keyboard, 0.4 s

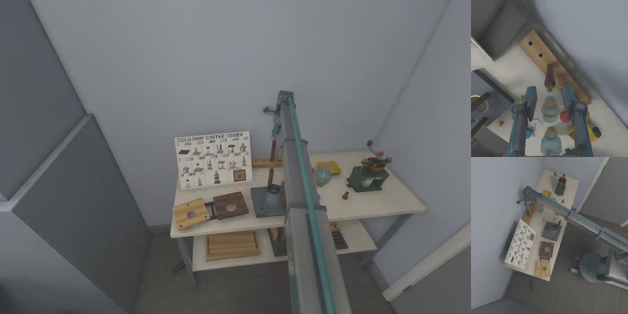R 235 681 1035, -9 99 6, 55 0 83, 39. Camera 921, 0 64 77, 100 0 0

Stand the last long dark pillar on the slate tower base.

> f48
